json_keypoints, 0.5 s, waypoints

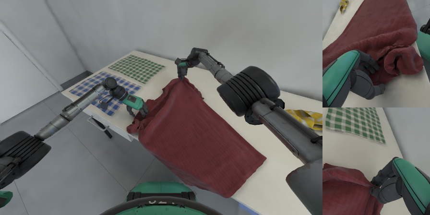R 751 -129 863, 0 -1 -100, 93 37 0, 0, tips 14 32 124, 21 47 124, 3 48 126, -12 47 122, -28 49 109. L 486 130 798, -1 0 -100, 15 99 0, 36, tips 15 -21 124, 21 -72 125, 4 -73 125, -12 -73 122, -28 -75 109. Base. Head 0 43. Camera 136 0 1291, 64 0 -77, 0 -100 0
{"right": {"points": [750.6, -127.7, 983.4, 741.3, -132.4, 863.4, 760.1, -124.8, 863.4], "thumb": [14.4, 32.0, 123.9], "index": [20.7, 46.5, 124.4], "middle": [3.3, 47.9, 126.0], "ring": [-12.3, 47.3, 121.9], "little": [-27.9, 49.5, 109.2]}, "left": {"points": [486.7, 129.7, 917.8, 490.2, 157.5, 797.8, 481.8, 101.8, 797.9], "thumb": [15.1, -21.2, 124.1], "index": [21.1, -72.4, 125.4], "middle": [4.1, -72.7, 125.0], "ring": [-12.3, -72.8, 121.5], "little": [-27.6, -74.7, 109.1]}, "base": [0.0, 0.0, 0.000], "head": [-0.001, 0.752]}

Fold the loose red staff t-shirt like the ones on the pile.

{"right": {"points": [750.5, -127.6, 983.6, 741.3, -132.3, 863.6, 759.9, -124.8, 863.6], "thumb": [19.4, 66.9, 107.9], "index": [18.6, 28.5, 115.4], "middle": [5.2, 37.4, 120.2], "ring": [-12.2, 47.5, 121.9], "little": [-27.8, 50.2, 109.2]}, "left": {"points": [486.9, 130.3, 911.7, 490.6, 158.2, 791.7, 482.2, 102.5, 791.8], "thumb": [15.0, -20.5, 124.1], "index": [21.1, -72.4, 125.2], "middle": [4.1, -71.8, 125.0], "ring": [-12.8, -73.7, 122.0], "little": [-27.5, -74.9, 109.0]}, "base": [-0.2, 0.0, 0.000]}
